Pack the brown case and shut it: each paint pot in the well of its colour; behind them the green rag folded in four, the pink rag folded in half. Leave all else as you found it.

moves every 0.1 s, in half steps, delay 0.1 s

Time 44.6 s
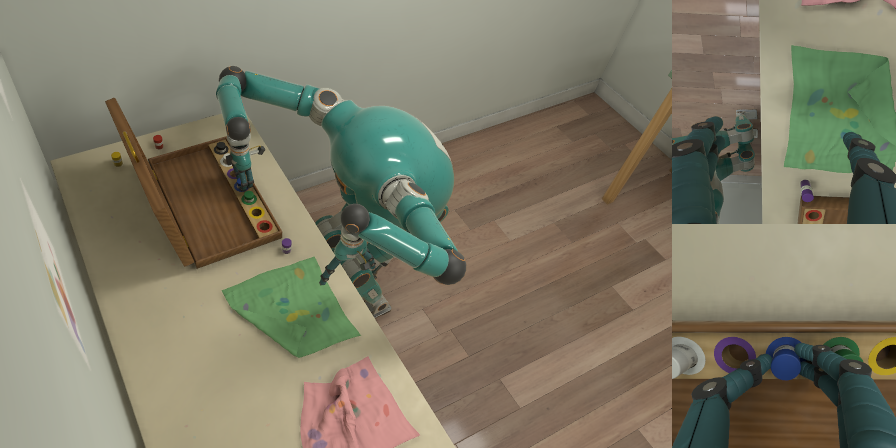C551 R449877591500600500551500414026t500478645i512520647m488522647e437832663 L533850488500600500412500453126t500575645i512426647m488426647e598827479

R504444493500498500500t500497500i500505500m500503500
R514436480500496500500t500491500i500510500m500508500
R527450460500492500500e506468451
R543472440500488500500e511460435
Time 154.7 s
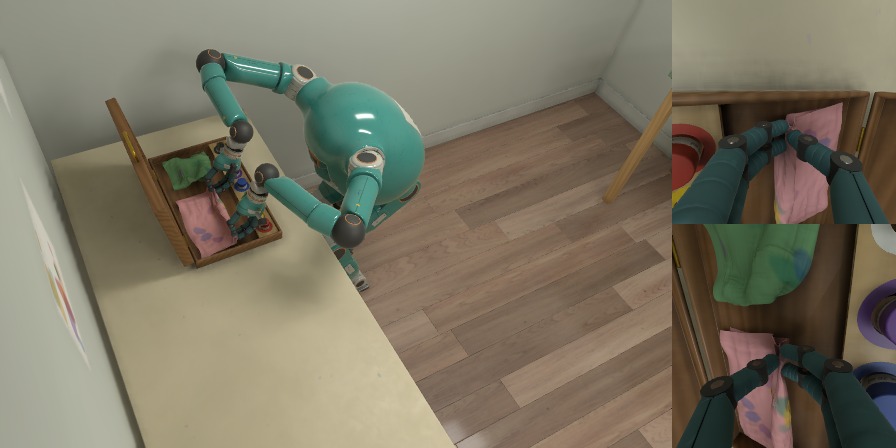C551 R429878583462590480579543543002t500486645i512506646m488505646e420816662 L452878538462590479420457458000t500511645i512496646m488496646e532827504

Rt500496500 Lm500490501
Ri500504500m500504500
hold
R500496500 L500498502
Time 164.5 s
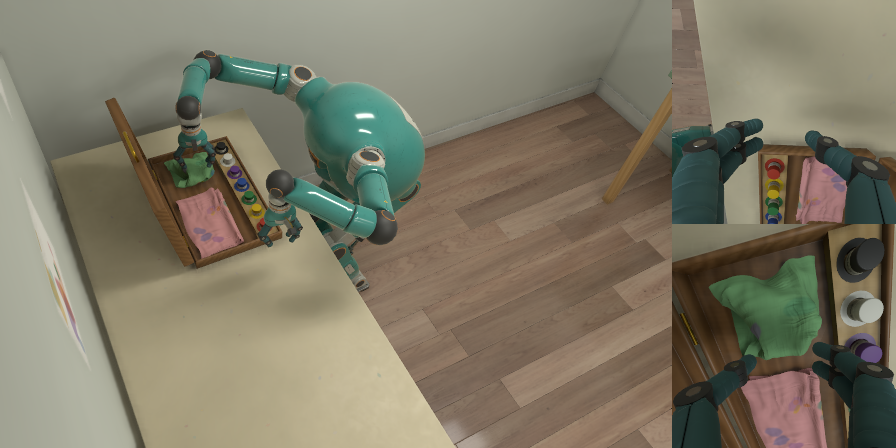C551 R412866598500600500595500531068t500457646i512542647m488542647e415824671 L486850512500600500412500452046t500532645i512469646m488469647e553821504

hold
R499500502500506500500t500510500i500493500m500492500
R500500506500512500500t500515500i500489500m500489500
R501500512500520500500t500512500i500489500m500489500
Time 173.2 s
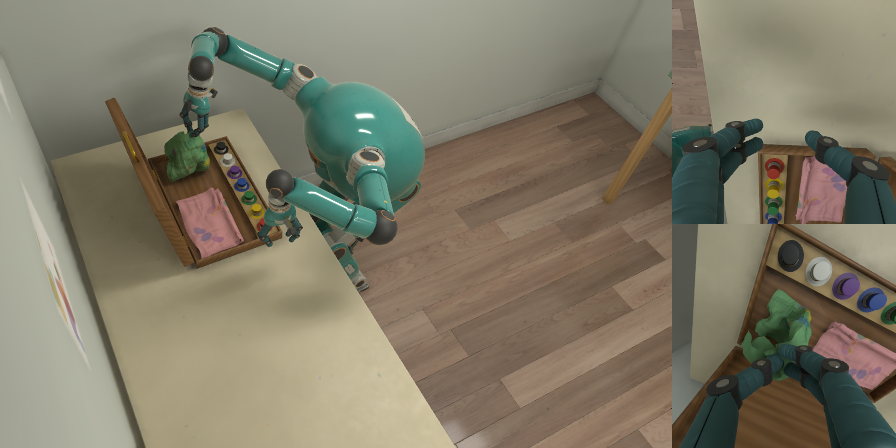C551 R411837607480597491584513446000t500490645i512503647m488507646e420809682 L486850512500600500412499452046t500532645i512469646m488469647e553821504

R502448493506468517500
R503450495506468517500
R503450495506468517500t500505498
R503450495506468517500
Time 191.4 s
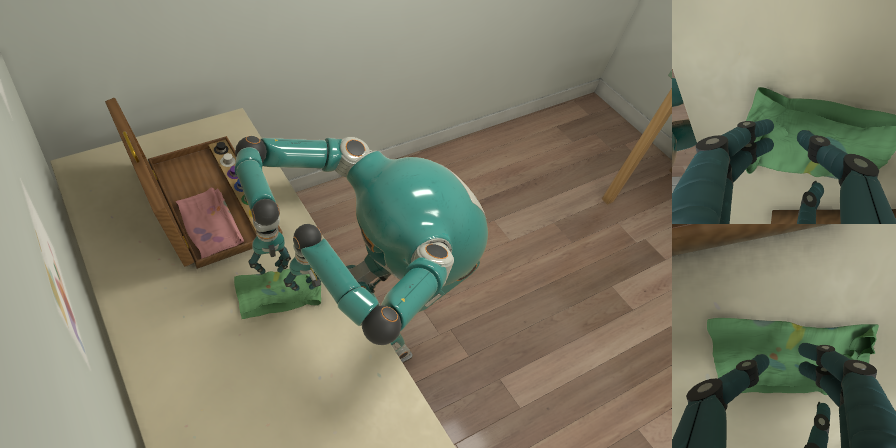C551 R481871503505600492594498535032t500475645i512524647m488524647e460829579 L502873489499600505408501461028t500524645i512479646m488479647e551820429

R514498507498504500500 L455494478507512504500
L472498488505508503500
L486498495
hold
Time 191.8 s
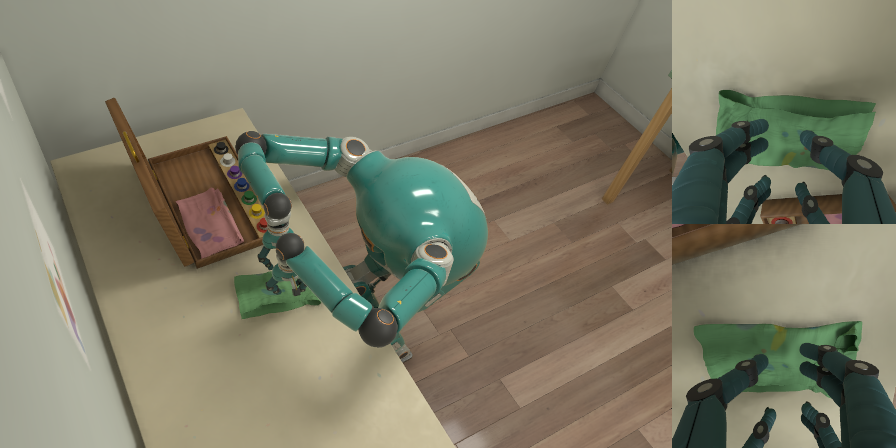C551 R486871505503599489596500530034t500474646i512525647m488525647e459828581 L492871484497599511405500470034t500526645i512475646m488475646e549823429

L500500500
hold
hold
R504516501499498496500 L503516505504498499500
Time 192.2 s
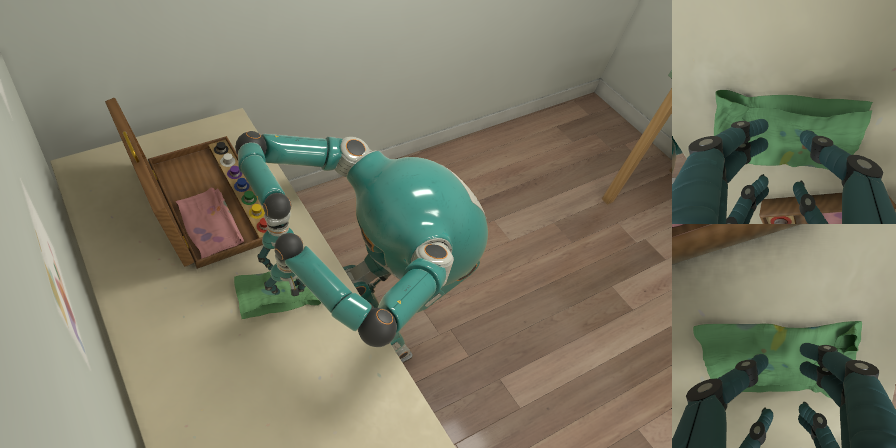C551 R485871505503599489595500530034t500474646i512525647m488525647e459828581 L492871484497599511404500470034t500526645i512475646m488475646e549823429

R509532502497496495500 L509534510505498497500
R509542504496496493500 L509544512507498496500
R509544504496496493500 L507548513507498496500
R505542503 L506544507506498499500
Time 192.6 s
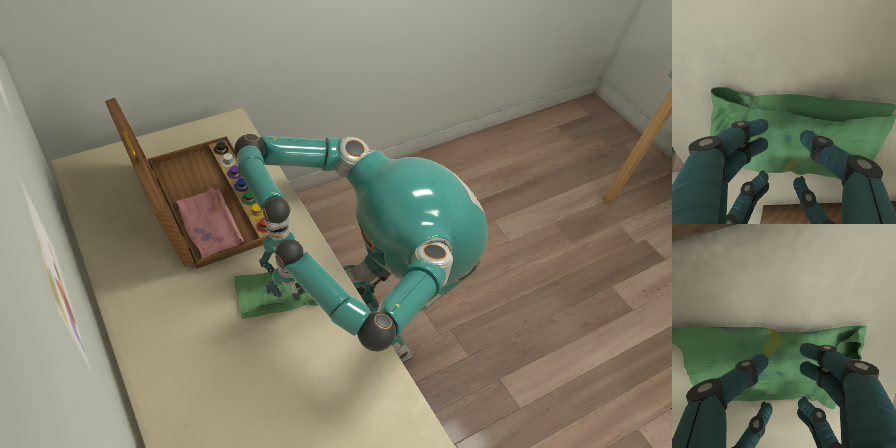C551 R487878506508599487595497532034t500474646i512525647m488525647e458832582 L493878486499599515405503469034t500526645i512475646m488475646e549826428

R502536500 L503536503502498500500e503510495
R502522500500500498500 L500522500
R500510500 L500510500
hold
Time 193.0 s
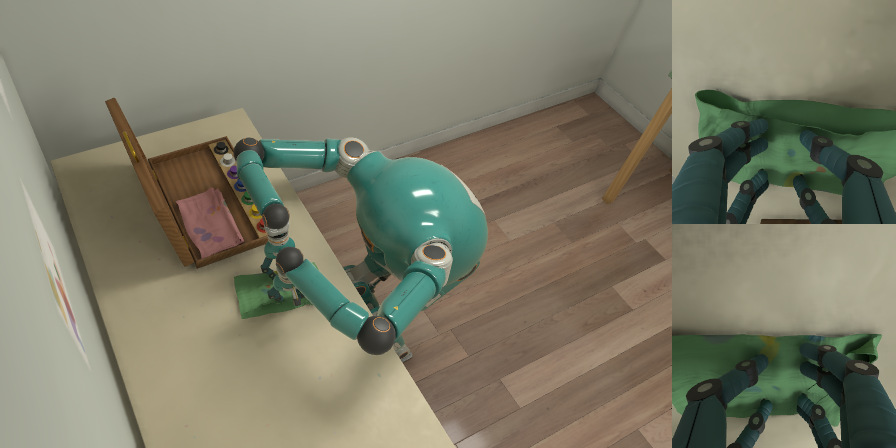C551 R488884506509599486594496533034t500474645i512525646m488525647e457837583 L494885487499599516405504468034t500526645i512475646m488475646e549829427

Lt500500501
Lt500500501
Li500500501
Rt500504500i500496500m500496500 Lt500497500i500503500m500504500
Rt500505500i500495500m500495500 Lt500495500i500505500
Rm500495500 Li500505500m500505500
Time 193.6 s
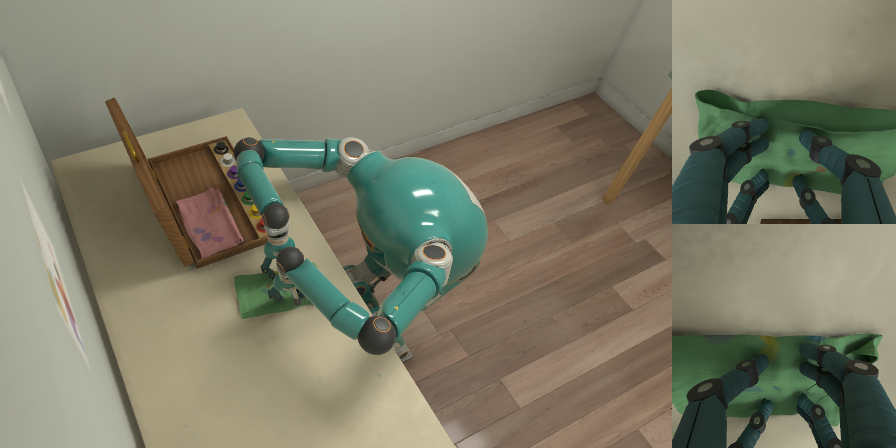C551 R488884506509599486594496533029t500477645i512523646m488522647e457837583 L494885487498599516405504468030t500524645i512477646m488478646e549829427

Rt500505500i500495500m500495500 Lt500496500i500505500m500505500
R500504500t500504500i500495500m500495500 Lt500496500i500505500
Rt500504500m500495500 Lt500496500i500505500m500505500
Rt500504500i500496500m500495500 Lt500496500i500505500m500505500
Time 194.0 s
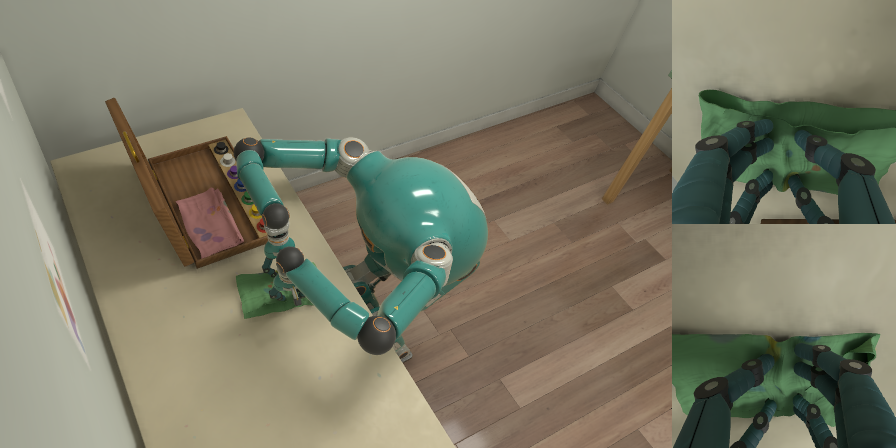C551 R488884506510599486594495533019t500482645i512518646m488517647e457837583 L494885487499599516405504468020t500519645i512481646m488482646e549829427

Rt500504500i500496500m500495500 Lt500496500i500505500
Rt500504500i500496500m500495500 Lt500496500i500504500m500505500
Rt500504500i500496500m500495500 Lt500496500i500504500m500505500
Rt500504500i500496500m500495500 Lt500496500i500504500m500505500
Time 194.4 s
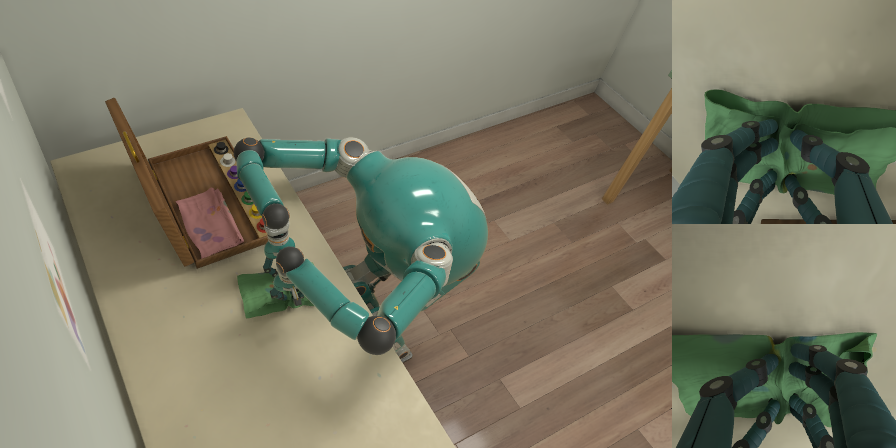C551 R488884506510599486594495533011t500486645i512515646m488512647e457837583 L494885487499599516405504468012t500515645i512485646m488487647e549829427

Rt500504500i500496501m500495500 Lt500496500i500504500m500505500
Rt500505500m500494500 Lt500496500i500504500m500505500
Rt500505500i500496500m500494499 Lt500496500i500504500m500505500
Rt500505500i500495500m500494500 Lt500496500i500504500m500505500
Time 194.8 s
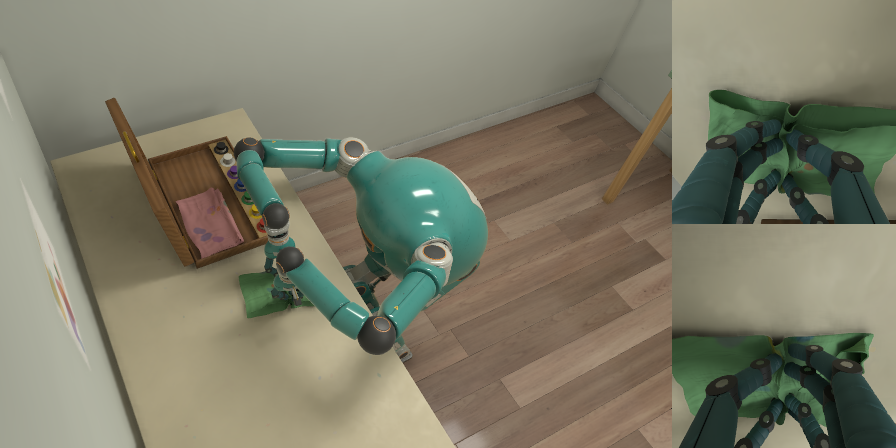C551 R488884506510599486594495533002t500490646i512512647m488506647e457837583 L494885487499599516405504468003t500511645i512489646m488493647e549829427

Rt500506500i500495500m500494500 Lt500495500m500505500
Rt500503499i500498500m500497499 Lt500495500i500504500m500506500
Rt500507497i500495498m500493497 Lt500499499i500505500
Rt500509496i500493498m500492496 Li500503500
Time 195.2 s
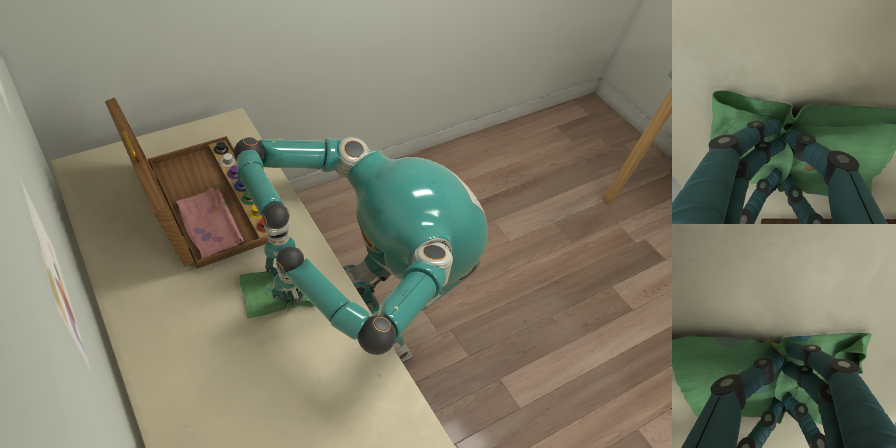C551 R488884506510599486594495533000t500491647i512511647m488505648e457837583 L494884487499599516405504468000t500510647i512490647m488495648e549829427

Lt500493497i500504498m500506497
Lt500490497i500505498m500506497
Lm500506497
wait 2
R498490500 L500492500
R498476500 L500476500
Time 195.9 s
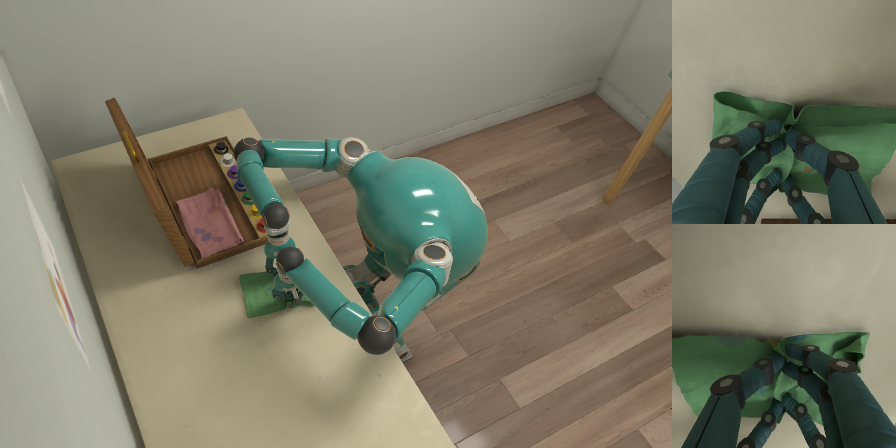C551 R488884506510599486594495533000t500492646i512509647m488505648e457837583 L494884487499599516405504468000t500509646i512490647m488496648e549829427

R498466500e503476503 L498466500
R500468500 L500468498
R500480500 L500480500
R500494500
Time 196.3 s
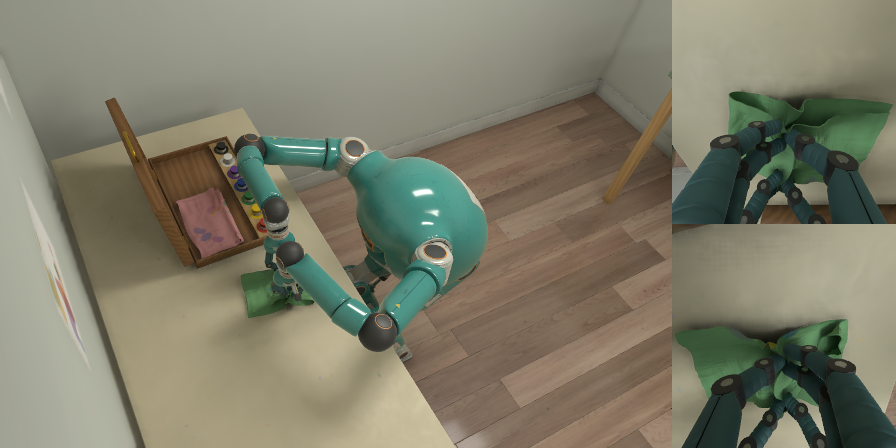C551 R488877506510599486594495533000t500493646i512507646m488505648e458833583 L494878487499599516405504468000t500509646i512490647m488496648e549826428

hold
hold
R500482500499500502500 L500480500
R500460500 L500458500500500502500
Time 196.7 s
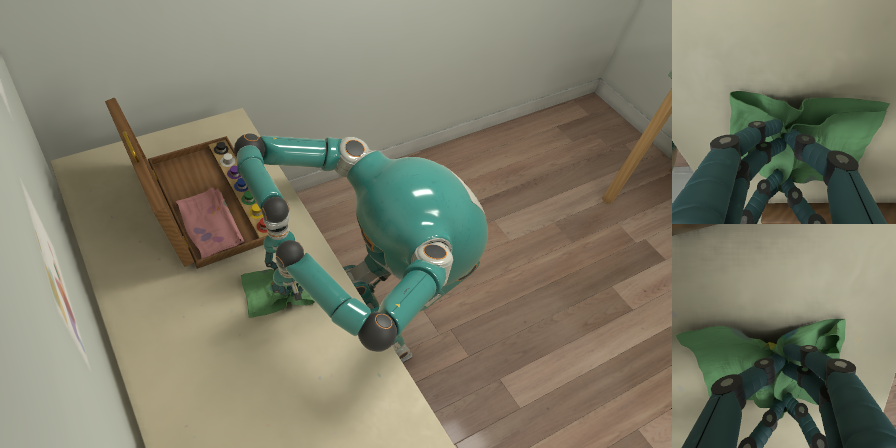C551 R488875506509599486594496533000t500493646i512507646m488505648e458832583 L494876487499599516405504468000t500509646i512490647m488496648e549825428

R498438500499500504500 L500436500499500504500
R496426499500500506500 L498424499497498505500
R484420500498498509500 L486418501496496509500
R467422502495496512500e511458510 L472422503495494512500
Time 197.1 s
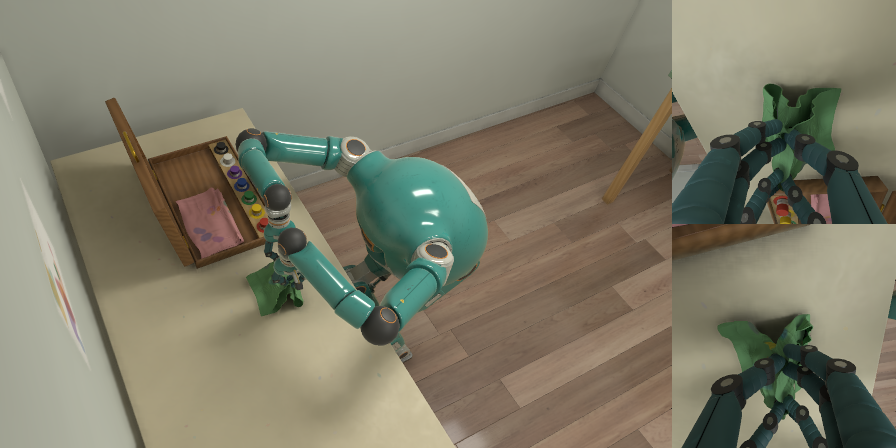C551 R487862506506599485594500533000t500493646i512507646m488505648e459827582 L493863487495599515406501467000t500509646i512490647m488496648e550821429

R450432504493494514500e508466516 L456430505493492514500
R435440504492490516500e506474517 L442442508492490516500
R427446504492488518500e504480524 L434448508492490518500
R425450504492488518500 L434452508492490518500
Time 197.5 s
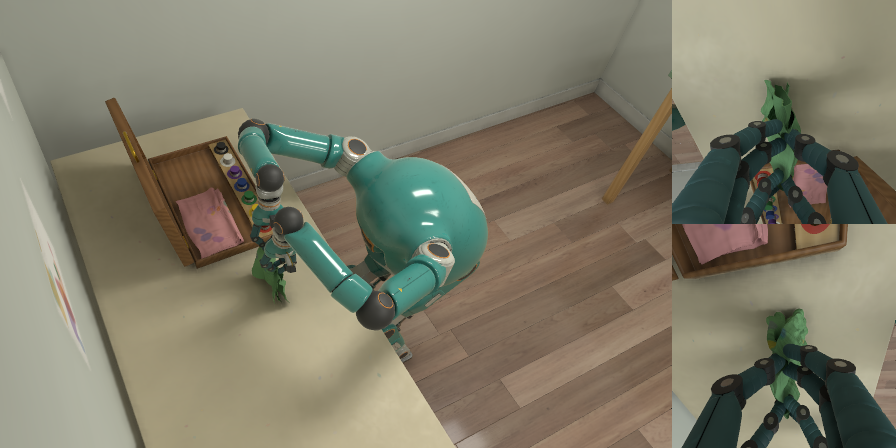C551 R475848507496598480591512539000t500493646i512507646m488505648e461820585 L482848488483598510408488461000t500509646i512490647m488496648e547813435

R427454504492490518500 L436454508492488518500
R431456505492490518500 L438456507492488518500
R443464504493492514500 L450464506493492514500
R459476502494494510500 L466476504495494512500
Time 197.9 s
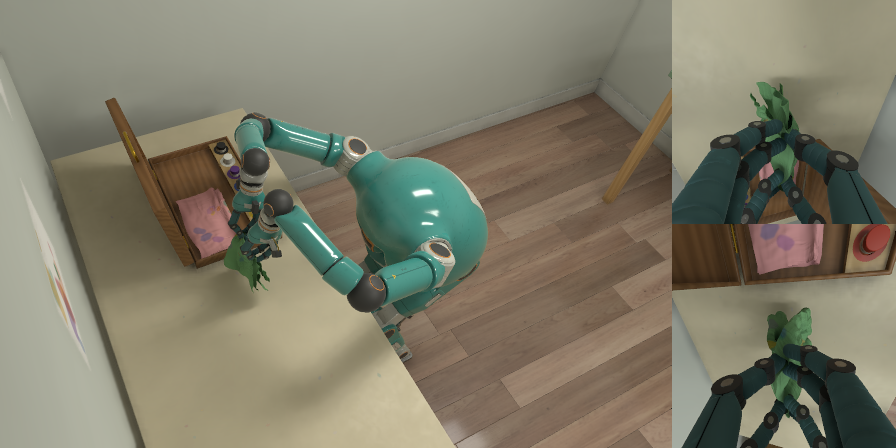C551 R458837508484595474585526545000t500493646i512507646m488505648e462816589 L467837490470595502415474455000t500509647i512490647m488496648e540807446

R480488501498498507500 L482488502
hold
hold
hold
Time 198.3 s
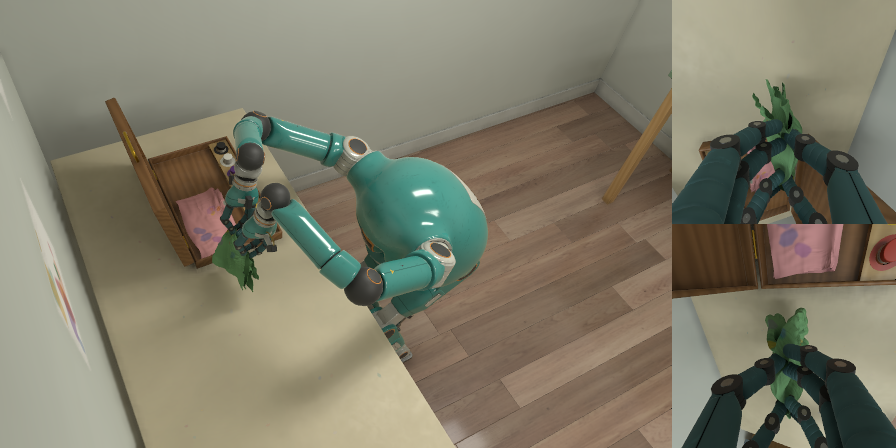C551 R455835508482594472584529546000t500493646i512507646m488505648e462816590 L465836490467594500416471454000t500509647i512490647m488496648e539806447

hold
hold
hold
hold
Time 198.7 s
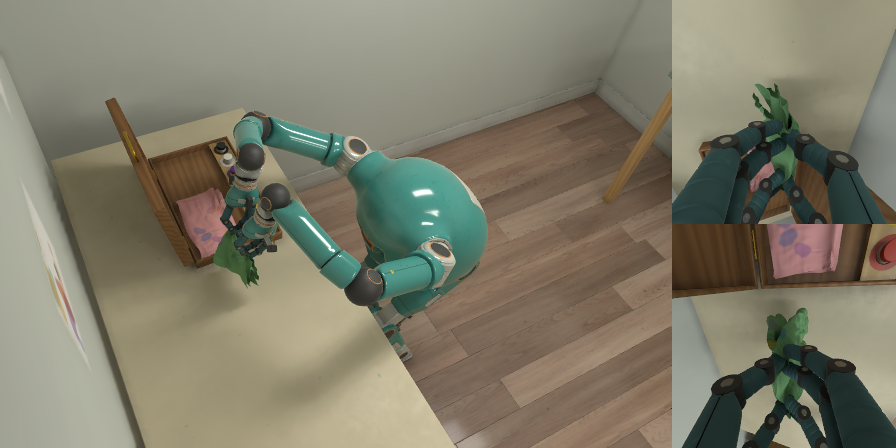C551 R455835508482594472584529546000t500493646i512507646m488505648e462816590 L465836490467594500416471454000t500509647i512490647m488496648e539806447

hold
hold
hold
hold
